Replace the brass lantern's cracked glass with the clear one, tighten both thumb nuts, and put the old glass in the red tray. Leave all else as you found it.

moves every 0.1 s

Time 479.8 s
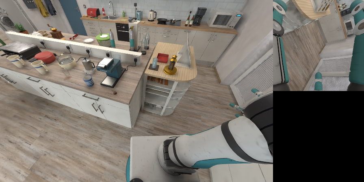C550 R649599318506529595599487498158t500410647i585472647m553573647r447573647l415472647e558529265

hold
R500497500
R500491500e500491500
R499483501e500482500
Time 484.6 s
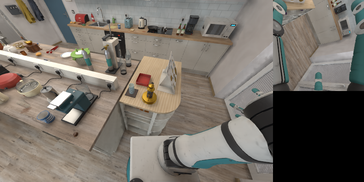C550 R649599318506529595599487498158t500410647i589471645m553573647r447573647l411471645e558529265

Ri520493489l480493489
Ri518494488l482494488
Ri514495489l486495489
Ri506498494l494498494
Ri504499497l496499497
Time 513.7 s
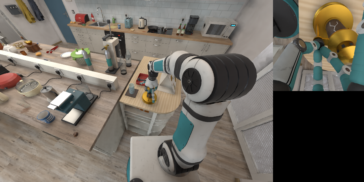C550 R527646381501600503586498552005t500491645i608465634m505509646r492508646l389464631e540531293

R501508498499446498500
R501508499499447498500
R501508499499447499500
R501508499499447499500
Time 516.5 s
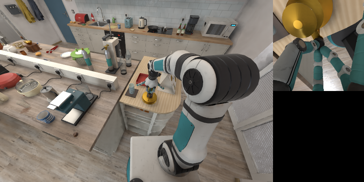C550 R527644380501600502477502403006t500489646i608465634m507509647r493509647l387463629e541531291

R501500499501549501500
R501500499501551501500
R501499498501552502500
R501499499501552502500
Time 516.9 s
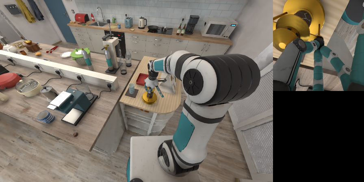C550 R527644380501600503415502448006t500489646i608465634m507509647r493509647l387463629e541531291

R501499499500552501500
R501499499500552501500
R501499499500552501500
R501500499501551502500
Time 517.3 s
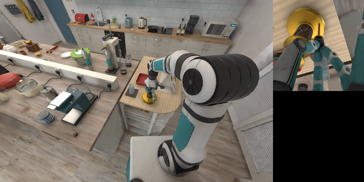C550 R527644380501600502401501514006t500489646i608465634m507509647r493509647l387463629e540531291

R501500499501551502500
R502499498500552501500
R502499499500552501500
R501499499501552501500
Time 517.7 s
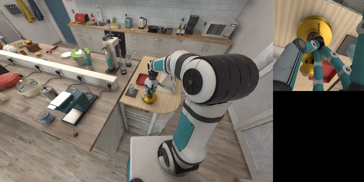C550 R527644380501600502448499586006t500489646i608465634m507509647r493509647l387463629e540531291

R501499499501552502500
R501499499501552502500
R501499499500552501500
R501499499500551501500
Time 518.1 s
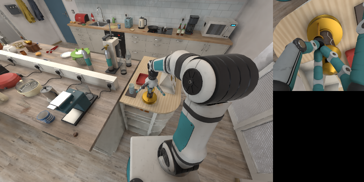C550 R527644380501600502525498597006t500489646i608465634m507509647r493509647l387463629e540531292

R501499499501551502500
R501499498501552502500
R502499498501552501500
R502499499500552501500
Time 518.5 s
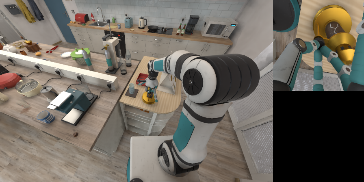C550 R527644380501600502586498551006t500489646i608465634m507509647r493509647l387463629e540531291

R501499499500552502500
R501500499501552501500
R501500499501552501500
R501499498501552501500
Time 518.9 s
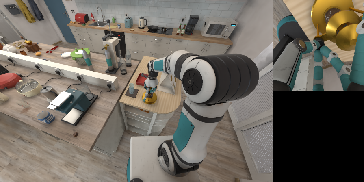C550 R527645380501600502596500474006t500489646i608465634m507509647r493509647l387463629e541531291

R501499499501552501500
R501499499501551502500
R501499499501551502500
R501501499500544501500
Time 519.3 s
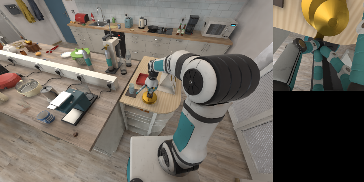C550 R527645380501600503551502414006t500489646i608465634m507509647r493509647l387463629e541531291

R501507499500524500500
R501511499500498500500
R501509499500472500500
R501509499499454499500r501501501
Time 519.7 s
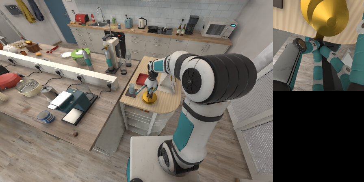C550 R527645381501600503563502422005t500490646i608465634m506508646r493507646l387463629e540531293

R501509499499448499500m500501501r502502501
R501509499499447499500
R501509499499446499500
R500509499499446498500t500499501
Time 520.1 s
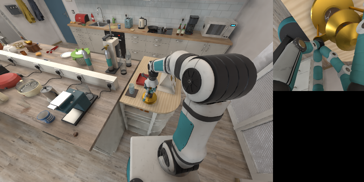C550 R527645381501600502600500490005t500490646i608465634m506508646r493507646l387463629e540531293

R500509499500447499500r502503501
R501509499499447499500
R501509499499447499500r503503502
R501509499499447499500t500498502
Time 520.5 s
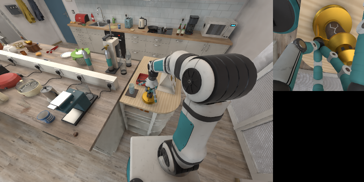C550 R527645381501600503577498564004t500490646i608465634m506508646r493508646l387463629e540531293

R501509498499447499500
R501509498499447498500
R501510499499446498500r503504501
R501510499499446499500t500497502
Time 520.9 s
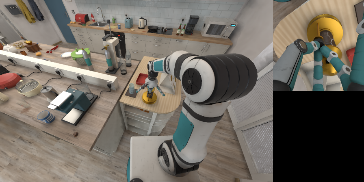C550 R527645381501600503508497600004t500491646i608465634m507509647r493508647l387463629e540531293

R501510499499447499500m499500500
R501510499499447499500t500496502
R501510498499447498500i504499497
R501510498499447498500r502503500
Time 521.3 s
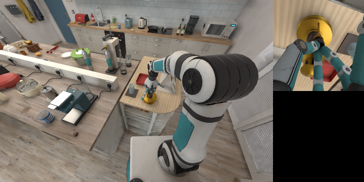C550 R527645381501600504435498576004t500491646i609465633m506509647r493507647l387463629e540531292

R501510498498447498500t500495502
R502510498498447498500i503499497r503503500
R502509499499446498500t500495502
R502509499499446499500r503504501
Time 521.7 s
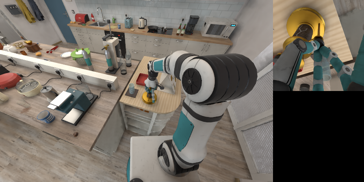C550 R527645381501600503400501507004t500490646i612464630m506508646r493507646l387463629e540531293

R502509498499447499500r503504501
R502509499500447498500t500495503
R502509499500447498500r503505501
R502509499499447498500m500501501
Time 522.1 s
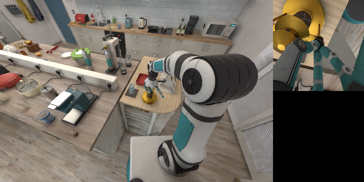C550 R527645381501600503424503435004t500490646i613464629m506508646r493507646l387463629e540531293

R502509499499447498500r504506501
R502509499499446499500r504506502
R502508499499449499500m500501502
R501503499499467499500r504506502
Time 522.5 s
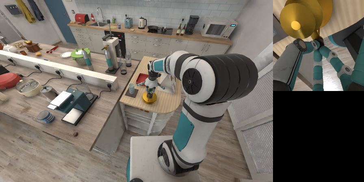C550 R527645381501600503488503401004t500490647i613464629m506508646r493507646l387463629e540531292

R501498499500487500500
R502497500500496500500t500495502m501502501r501503501
R502498499t500501499m500501500r499499499
Rt500503498m498499498r499497499
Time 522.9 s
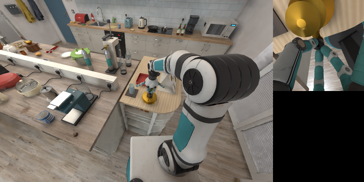C550 R527644380501600502494502400010t500486648i613464629m508509648r493510648l387463629e541531291

Rt500504498m499500499
R501498499m499500499
R501491499r501499499
R501483499500502500500t500499499m500501499r500500499
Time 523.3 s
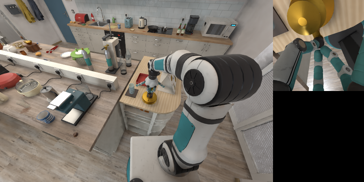C550 R527642380501600502494503400007t500489647i613464629m507509647r493509647l387463629e541531290

R501487499500518501500t500496500m502504500r498503500
R501495499500537501500t500492500m504507500r496506500
R501499499500546501500t500490500m505509500r494509500
R501500499501548501500t500489500m507510500r493510500
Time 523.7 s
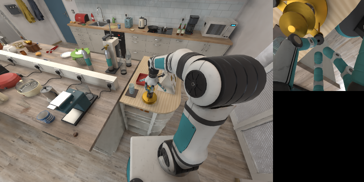C550 R527640380501600502442502418022t500480646i613464629m511515646r489515647l387463629e541531289

R501500499501548501500t500491500r494508500
R501499499500547501500
R501499499500547501500
R501499499501548501500m501501500
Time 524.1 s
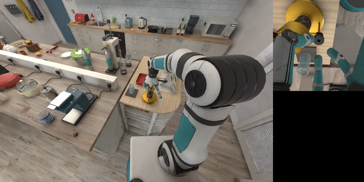C550 R527640380501600502403502477037t500473647i613464629m515521647r484521647l387463629e541531289

R501499498501548501500
R502499498501547502500
R502500499500547502500
R501501499500545501500
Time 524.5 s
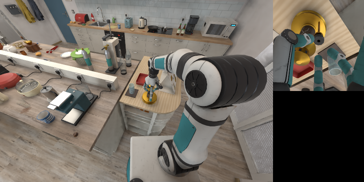C550 R527640380501600502408500539037t500473647i613464629m516522646r484521647l387463629e541530289

R501507499500530501500
R501515499499511501500
R502519499
R501518500498500501500
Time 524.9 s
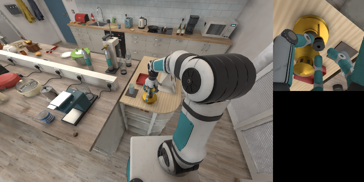C550 R527646380500600501422500562037t500473647i613464629m516522646r484521647l387463629e540532292

R501511499
R501503499500499500500
hold
R501499499t500501500m499499500r501499500
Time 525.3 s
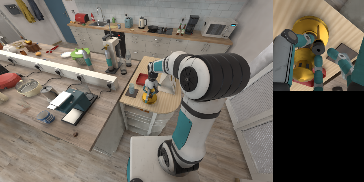C550 R527648380500600500421500562038t500473647i613464629m516522646r484522647l387463629e540532294

Rt500505500m497496500r503496500
hold
Rt500505500m497496500r503496500
Rt500505500m497496500r503496500
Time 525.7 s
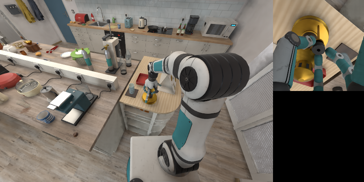C550 R527648380500600500421500562028t500478647i613464629m513518647r487518647l387463629e540532295

Rt500505500m497496500r503496500
Rt500505500m497496500r503495500
Rt500501499m499499499r501498499
Rt500504497i498500502m497497497r503496497l501501501
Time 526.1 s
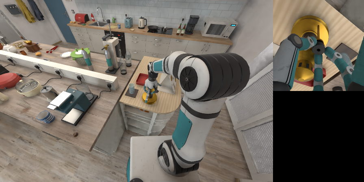C550 R527648381500600500421500562023t500480647i613464629m512516647r488516648l387463629e540532295

Rt500506496i494502505m497496496r504496496l505502504
Rt500507497m497496498r504496497l507502506
Ri494502505l506502505
Ri494502505l506502505
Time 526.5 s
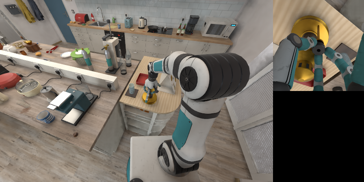C550 R527648380500600500421500562022t500481647i606466635m511516647r489516647l394465635e540532295

Ri494502505m497495498l506502505
Ri494502504l506502504
Ri495501503l506502504
R501499499500494500500
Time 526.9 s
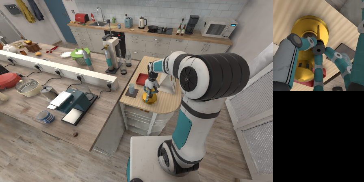C550 R527648380500600500421500561022t500481647i599468640m512516647r489516647l401468640e540532295

R501499499500487500500i495501503l504501503
R501498498500485500500
R501498498500485500500
R501498499500485500500i497501502l500500499
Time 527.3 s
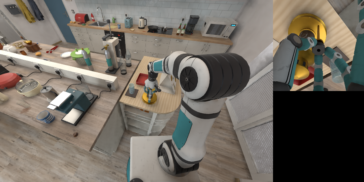C550 R527648380500600500410501544022t500481647i596469642m511515647r489516647l403468642e540532294

R501497499500486500500
R501495499500491500500
R501492498r503496498l503501501
hold
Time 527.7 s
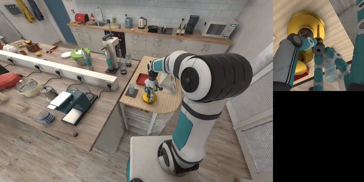C550 R527646380501600500405501531022t500481647i594469643m512515647r489516647l404469641e540532294

R501497499
hold
hold
R502487499501501501500
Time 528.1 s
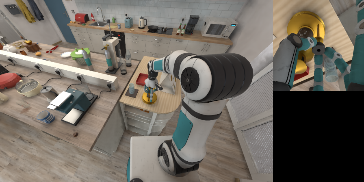C550 R527645380501600500405501532022t500481647i594469643m512515647r489516647l407469643e540532293

R502476498503502501500
R504477496507506501500
R508485495511510502500
R513495494513511503500
